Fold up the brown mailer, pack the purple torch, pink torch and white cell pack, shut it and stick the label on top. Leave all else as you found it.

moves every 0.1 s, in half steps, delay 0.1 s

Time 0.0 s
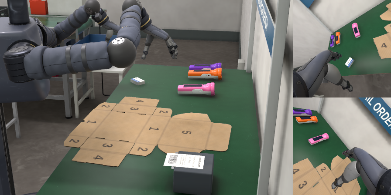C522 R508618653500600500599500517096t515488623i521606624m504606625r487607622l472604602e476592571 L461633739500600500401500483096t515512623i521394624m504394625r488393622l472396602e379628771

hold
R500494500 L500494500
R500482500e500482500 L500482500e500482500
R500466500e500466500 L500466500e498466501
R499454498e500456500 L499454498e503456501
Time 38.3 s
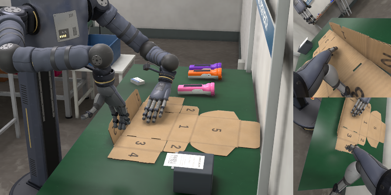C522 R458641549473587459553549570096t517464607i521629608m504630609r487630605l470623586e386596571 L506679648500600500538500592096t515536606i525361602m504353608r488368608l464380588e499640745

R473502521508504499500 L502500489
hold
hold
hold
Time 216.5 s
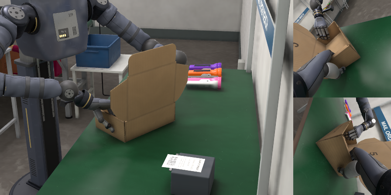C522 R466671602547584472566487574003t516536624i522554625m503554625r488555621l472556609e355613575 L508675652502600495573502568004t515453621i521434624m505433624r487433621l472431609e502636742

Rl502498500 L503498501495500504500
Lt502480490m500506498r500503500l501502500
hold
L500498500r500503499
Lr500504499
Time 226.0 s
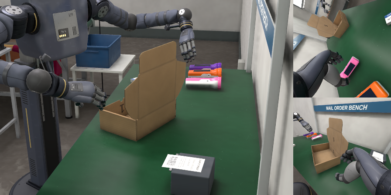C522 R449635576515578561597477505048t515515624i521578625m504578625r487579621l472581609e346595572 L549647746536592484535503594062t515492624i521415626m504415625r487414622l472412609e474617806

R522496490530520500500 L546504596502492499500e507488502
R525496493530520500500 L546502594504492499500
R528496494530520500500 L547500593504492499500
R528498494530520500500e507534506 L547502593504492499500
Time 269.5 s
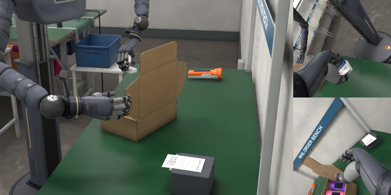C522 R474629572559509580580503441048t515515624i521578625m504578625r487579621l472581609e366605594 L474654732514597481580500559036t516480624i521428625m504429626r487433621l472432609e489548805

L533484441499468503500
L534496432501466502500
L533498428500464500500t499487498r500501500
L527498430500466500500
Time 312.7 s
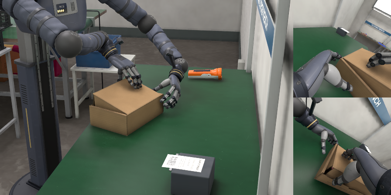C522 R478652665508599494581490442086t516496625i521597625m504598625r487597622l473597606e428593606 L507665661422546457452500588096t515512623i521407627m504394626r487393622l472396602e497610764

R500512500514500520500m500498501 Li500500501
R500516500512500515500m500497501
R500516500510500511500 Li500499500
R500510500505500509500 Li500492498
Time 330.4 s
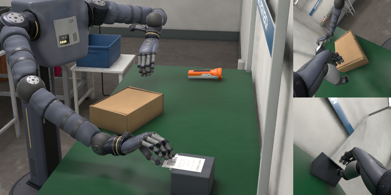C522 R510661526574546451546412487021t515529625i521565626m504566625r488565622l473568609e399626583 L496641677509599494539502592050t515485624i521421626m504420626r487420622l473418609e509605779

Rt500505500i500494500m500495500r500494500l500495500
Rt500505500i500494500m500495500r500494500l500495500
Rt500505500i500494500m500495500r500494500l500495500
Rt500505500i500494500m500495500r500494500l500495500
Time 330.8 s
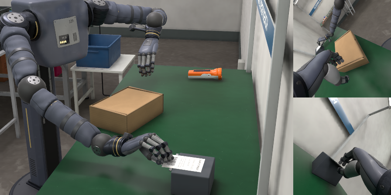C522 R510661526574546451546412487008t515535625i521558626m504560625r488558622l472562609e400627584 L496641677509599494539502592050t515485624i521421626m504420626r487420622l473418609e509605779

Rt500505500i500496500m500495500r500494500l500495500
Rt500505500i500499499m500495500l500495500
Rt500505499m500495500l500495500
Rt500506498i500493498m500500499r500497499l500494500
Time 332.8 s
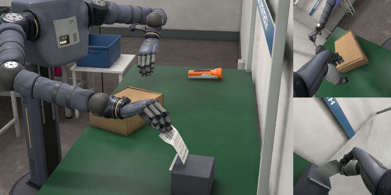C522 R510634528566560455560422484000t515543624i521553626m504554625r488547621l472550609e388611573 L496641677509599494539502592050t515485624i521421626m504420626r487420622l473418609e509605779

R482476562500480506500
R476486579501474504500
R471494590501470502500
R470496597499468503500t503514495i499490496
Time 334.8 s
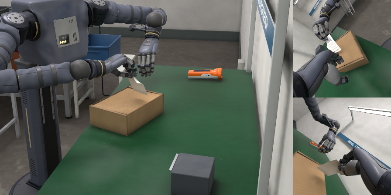C522 R480629633564568536544429555000t516542624i522553626m503554625r488547621l472550609e365616573 L496641677509599494539502592050t515485624i521421626m504420626r487420622l473418609e509605779

R487498552501484502500
R495498517
hold
hold
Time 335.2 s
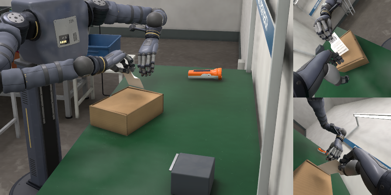C522 R477629643559569542539430559000t516543624i522553626m503554625r488547621l472550609e370616573 L496641677509599494539502592050t515485624i521421626m504420626r487420622l473418609e509605779

hold
hold
hold
R500498500
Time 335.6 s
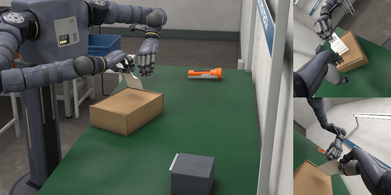C522 R477629643559569542539430559000t516543624i522553626m503554625r488547621l472550609e370616573 L496641677509599494539502592050t515485624i521421626m504420626r487420622l473418609e509605779

hold
hold
R500504500
R500520500t502513495i498489495m501494497
R499538498498500501500
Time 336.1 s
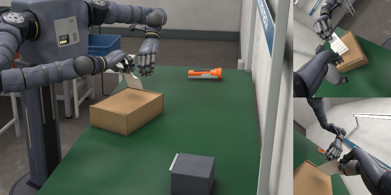C522 R477629643559569542539430559000t516543624i522553626m503554625r488547621l472550609e370617573 L496641677509599494539502592050t515485624i521421626m504420626r487420622l473418609e509605779

R495544491496500501500
R490540485495500504500
R489538481495500504500
R489536483495500504500t502515494m500495497 L497502497
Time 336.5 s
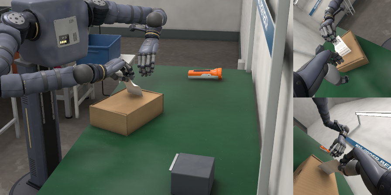C522 R476638641558570541540432561000t516541624i521553626m504553625r488547621l472550609e368620574 L496641677509599494539502592050t515485624i521421626m504420626r487420622l473418609e509605779

R487532483495500504500 L487514477496502501500
R487532481494500502500 L476524458495502504500
R489532481496500501500 L469530450496502506500
R489530483 L468530448496502506500
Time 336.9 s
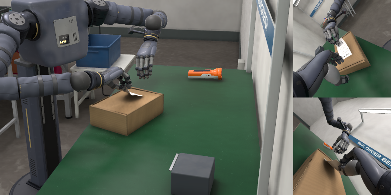C522 R473647636556573538542435564000t516542624i521552626m504553624r488547621l472550609e363623575 L492645671507599492540505592050t515485624i521421626m504420626r487420622l473418609e511610772

R491528486498500501500 L469530450495502504500
R494526489 L472530453497500503500
R496516495 L480528465502500499500
L488528479508500497500
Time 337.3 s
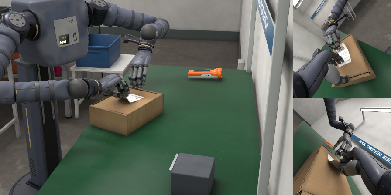C522 R471652634556574537542436564000t516543624i521553626m504553624r488548621l472550609e361625576 L486651661504599490540508591050t515485624i521421626m504420626r487420622l473418609e513615764

R500502500501500502500 L494526489511500496500
L497524497513498495500
L500512500509498495500
L501508502
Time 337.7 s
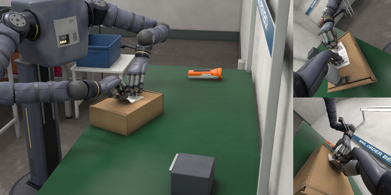C522 R471653633556574537542436564000t516542624i521552625m504552624r488548621l472550609e361625577 L484656658506600497540500592049t515485624i521421625m504420626r487420622l473418609e514618756

Rm501497499r500498499
hold
Rt501511496i499492497m500498499
Rt500504499i500497499m500499500r500499500
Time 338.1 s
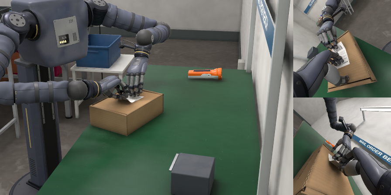C522 R471653633556574537542436564000t516542624i521552625m504553624r488548621l472550609e361625577 L484656658507600498540499592049t515485624i521421625m504420626r487420622l473418609e514618756

Rt500499500i500501500m499501500r500501500l500501500 Li501499500
Rt500498500i500502500m500502500r500503500l500503500
Rt500497500i500504500m500504500r500504500l500504500
Rt500496500i500505500m500505500r500505500l500505500 Li500498501
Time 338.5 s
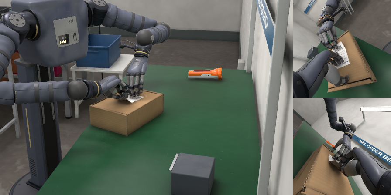C522 R471653634556574537542436564000t516540624i521554626m504554624r488550621l472552609e361625577 L484656658507600498539499592049t515485624i521421625m504420626r487420622l473418609e514618756

Rt500486500i500513500m500513501r500514500l500515500 Lm499500500
Rt500475500i500514500m500518501r500525501l499519500
Rt500473499i500517500m500514501r500521501l500521500
Rt499479498m500510501
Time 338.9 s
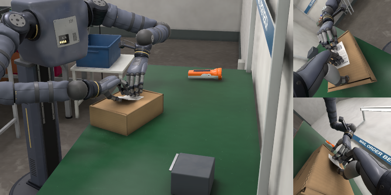C522 R471653634556574537542436564023t516527624i521565626m504567625r488564622l472566610e361625577 L484656658507600498539499592050t515485624i521420626m504420626r487420622l473418609e514618756

R499502498t499485498m500505500r500504499
Rt499488499
Rt501491500r500501500 Li501501500
Rt500492501
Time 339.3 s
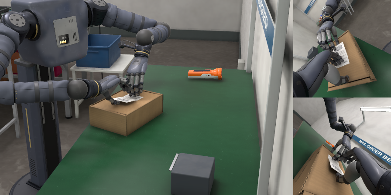C522 R471652634556574537542436564047t515515622i521576626m504577625r488577621l472579609e361625577 L484656658507600498539499592050t515485624i521419626m504420626r487420622l473418609e514618756

Rt500493501 Li500502500
Rt500494501 Li500502500
R499506496t500494501
R492506484t500493502 Li500503500
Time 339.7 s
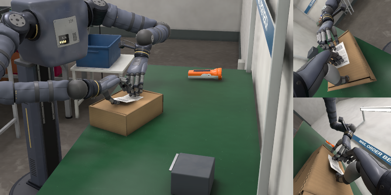C522 R471652634556574537542436564046t515515623i521577626m504577625r488577622l472579609e361625576 L484656658507600498539499592050t515486624i521419625m504420626r487420622l473418609e514618756

R483504470
R478502463
R477500462t500492501
R473488457496500501500 Li500503500
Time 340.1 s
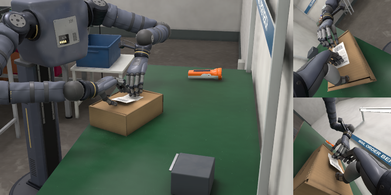C522 R468652629556574537542436564046t515516624i521577626m504577625r488577622l472579609e357624577 L484656658507600498539499592050t515486624i521419625m504420626r487420622l473418609e514618756

R471474451495500504500t500494501 Li500504500
R467456446493500505500t500501500
R465446447491500505500t500506500
R477464466t500507499
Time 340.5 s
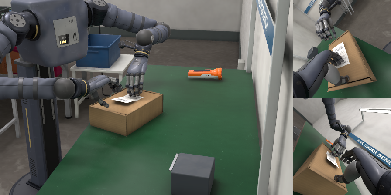C522 R461646618554576534544439566052t515509625i521577626m504577625r488577622l472579609e349617575 L484656658507600498540499592050t515486624i521420625m504420626r487420622l473418609e514618756

R494488489499500503500
Li501504500
Rt500501500
hold
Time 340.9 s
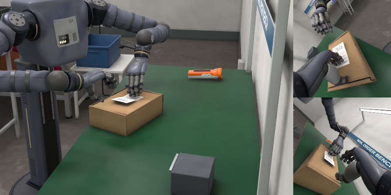C522 R458641614553578532545442568045t515516624i521577626m504577625r488577622l472579609e346612575 L484656658507600498539499592050t515486624i521420625m504420626r487420622l473418609e514618756

Li500505500
L501502502503502501500
L499488496503504503500
L491482482504508505500
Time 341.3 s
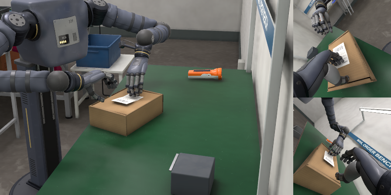C522 R458641614553578533545442568045t515517624i521577626m504577625r488577622l472579609e346612575 L484655657506600499541499591048t515486624i521424625m504420626r487420622l473418609e514618755

L482490462503512508500i500498500
L481506460505512507500i500497500
L487518475513506500500i500497500
R500500500 L494518489513502495500i500498500
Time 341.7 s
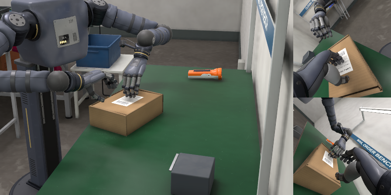C522 R458641614553578533545442568045t515517624i521577626m504577625r488577622l472579609e346612575 L480656651503600504547495588049t515486624i521422625m504421625r487420622l473418609e515619744

L499510498
L500504500499500503500m501498501
L497492497490500508500i500497501
L491488486489500506500m501497501
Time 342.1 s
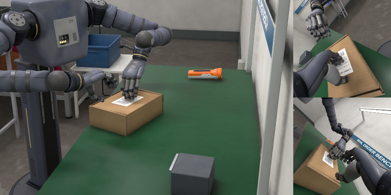C522 R458641614553578533545442568045t515517624i521577626m504577625r488577622l472579609e346612575 L480656650502600504548495588049t515486624i521422625m504422625r487420622l473418609e515619742

L482492475494500502500m500499500
L481506473503500497500i500501500
L489516483511500494500
L497516492511500494500
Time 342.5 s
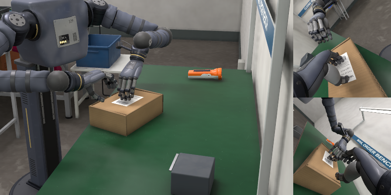C522 R458641614553578533545442568045t515517624i521577626m504577625r488577622l472579609e346612575 L477656645502600503548497588050t515486624i521420626m504420626r487420622l473418609e515620739

L500510500
L497504497498500501500
L490492485489500506500e500502500
L485492478493500505500i500498500
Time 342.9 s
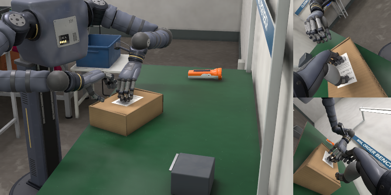C522 R458641614553578532545442568045t515517624i521577626m504577625r488577622l472579609e346612575 L476656643502600503548496588049t515486624i521422626m504421625r487420622l473418609e515620735

L486508480508500497500
L488516485512500493500
L495510493
hold
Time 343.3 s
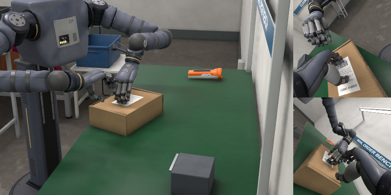C522 R458641614553578532545442568045t515517624i521577626m504577625r488577622l472579609e346613575 L473656639504600506548493588047t515486624i521424625m504423625r487420622l473418609e514620730

Li500496500
Li500495500
Lm500497501
Li500494501
L501496504t500508500i500486500m499488501r500492500l499493500
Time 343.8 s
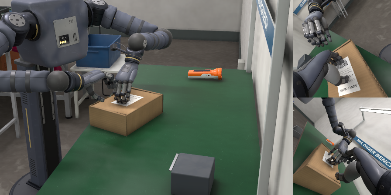C522 R458641614553578532545442568045t515517624i521577626m504577625r488577622l472579609e346613575 L473656640504600505548494588048t515486624i521423625m504422625r487420622l473418609e514620729

L504474505t500515500i500476499m499478500r500485500l499486498
L512456515500500500500i500483499m500481500
L524452536496500501500i500495500m500493500
L533458554495500504500i500503501m500502500
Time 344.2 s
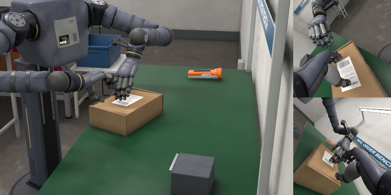C522 R458642614553578533545442568045t515517624i521577626m504577625r488577622l472579609e346613575 L475650642504600505548494588082t515499625i521401624m504402625r487406622l472405607e515617730

L541464566493500505500i500504501m500504500
L545466569493500505500
L545466569493500505500
L534474551494500502500
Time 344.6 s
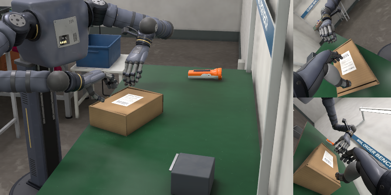C522 R458641614553578533545442568045t515517624i521577626m504577625r488577622l472579609e346613575 L484641656500600500548500588080t515501624i521405626m504405625r487405622l472404607e517613748

L515488524
hold
hold
hold
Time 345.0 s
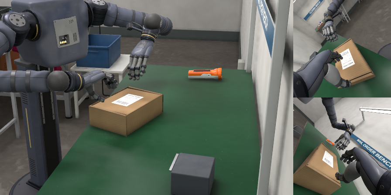C522 R458641614553578533545442568045t515517624i521577626m504577625r488577622l472579609e346613575 L487639661500600498548502588080t515501624i521406626m504405625r487405622l472404607e516611757

R487488483t500492500i500509500m500508500r500509500l500509500 L521490535t500509500i500491500m500492500r500492500l500493497
R476476464t500483500i500517500m500517500r500516500l500516498 L544480567t500512499m500488500l500491496
R471470457t500484500i500516500m500516500r500516500l500514497 L551478579i500493499r500492500e479466582
R472470459 L548478578i500497499r500494500
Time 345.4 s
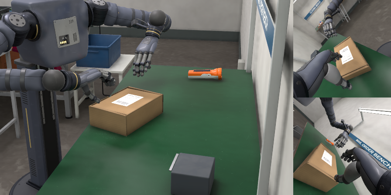C522 R455638609553578532545442568068t515506625i521589626m504589625r488589622l472591608e343610575 L493636670500600498548502588096t515510624i521397625m504396626r487398622l472397603e514609765

R473472457 L549476574
R473472457 L549478574
R473472457 L549478576
R475474462 L546480572
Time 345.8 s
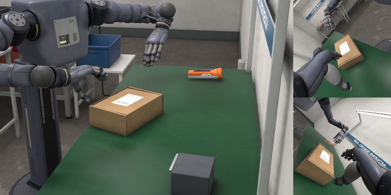C522 R448631598553578533545442568080t515499624i521594626m504594625r488595622l472595607e337604576 L505631689500600498548502588096t515512623i521394624m504393625r487393622l472397603e506600785

R483484478 L529488543
R495496491 L509496514
hold
hold
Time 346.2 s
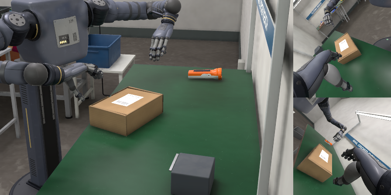C522 R446629595553578533545442568080t515499624i521594626m504594625r488595622l472595607e336603577 L509629695500600498548502588096t515512623i521394624m504393625r487393622l472397603e504598789

hold
hold
hold
hold
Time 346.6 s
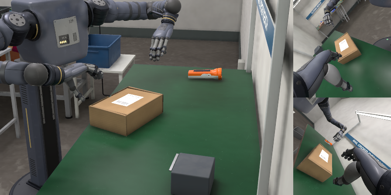C522 R446629595553578533545442568080t515499624i521594626m504594625r488595622l472595607e336603577 L509629695500600498548502588096t515512623i521394624m504393625r487393622l472397603e504598789

hold
hold
hold
hold
